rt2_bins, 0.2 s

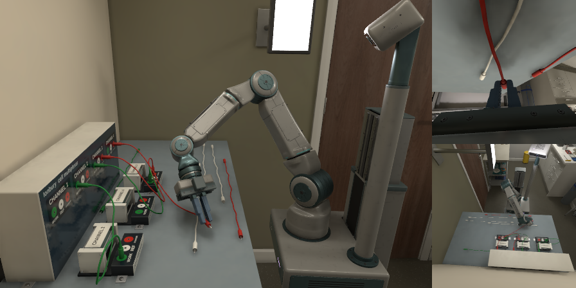R 403 195 52, -38 59 -71, -84 -54 0, 11. Base. Camera 345 945 530, 4 -95 -32, -100 -5 2

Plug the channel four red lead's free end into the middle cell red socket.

0 128 127 129 128 128 128 255 128 128 128
